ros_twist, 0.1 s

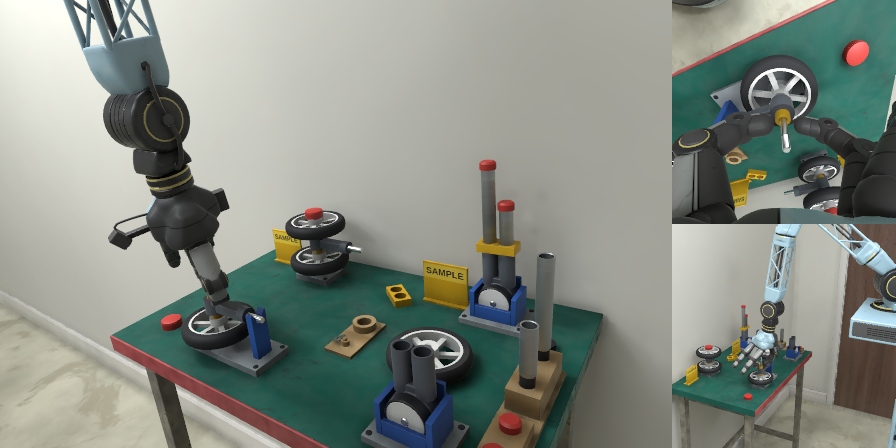R 564 188 98, 17 2 -99, 42 90 9, 22, tips 0 -24 158, 30 124 158, 0 21 160, -30 125 157. Camera 163 -387 420, 74 58 -33, 59 -80 -11

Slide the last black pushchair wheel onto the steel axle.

twist: {linear: {x: 0.014, y: -0.001, z: 0.070}, angular: {x: 0.00, y: 0.00, z: 0.00}}
gripper: {position: 0.023}
thumb: {thumb_x: 0.000, thumb_y: 0.000, thumb_z: 0.000}
index: {index_x: 0.000, index_y: 0.000, index_z: 0.000}
middle: {middle_x: 0.000, middle_y: 0.000, middle_z: 0.000}
ring: {ring_x: 0.000, ring_y: 0.000, ring_z: 0.000}
